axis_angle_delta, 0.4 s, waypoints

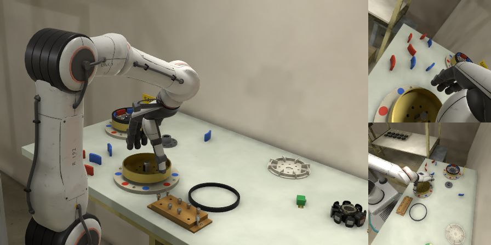R 374 348 922, 1 -1 -100, -11 99 -1, 136, tips 21 -22 172, 30 155 174, 6 153 175, -18 155 170, -40 153 142. Base. Camera -106 -846 1544, 41 83 -37, 90 -43 4

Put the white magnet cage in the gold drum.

rotation: 0.36 0.80 0.48 0.8; gripper: 10.1; thumb: 0.0 0.5 0.4; index: -0.8 -0.7 0.3; middle: 0.3 -9.0 -6.8; ring: 0.3 -9.7 -7.0; little: 1.1 -10.0 -5.1
